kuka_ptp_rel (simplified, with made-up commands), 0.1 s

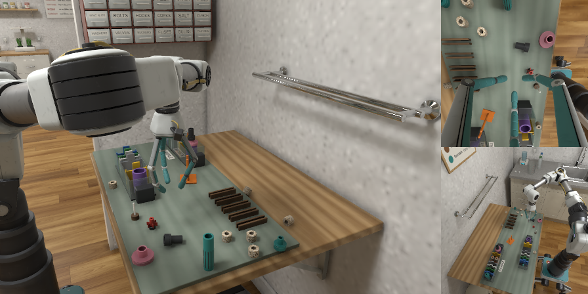R joints 127 64 -118 122 -78 82 85, 410 -224 913, 0 3 -100, -86 51 2, 40, tips 0 -26 199, 23 13 200, -23 13 199. Torso joints 270. Base. Camera 185 -972 1332, 41 83 -38, 90 -44 0

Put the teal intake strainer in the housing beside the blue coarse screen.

PTP_REL {A1 0.43, A2 3.24, A3 -0.05, A4 -1.31, A5 -0.81, A6 1.67, A7 -4.00}
GRIP(39.2)
